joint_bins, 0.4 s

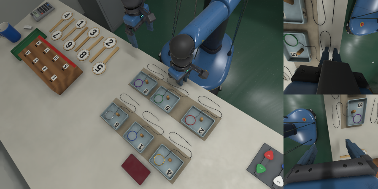R joints -36 19 97 1 -112 113, 451 65 134, 3 5 -100, 97 24 4, 94. L joints 11 2 98 0 -100 -98, 440 285 19, 0 0 -100, -100 -5 0, 16. Torso joints 702. Camera 686 550 699, -11 -44 -89, -77 61 -20

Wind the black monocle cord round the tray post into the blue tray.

128 128 128 128 128 128 255 128 127 124 127 133 126 44 128
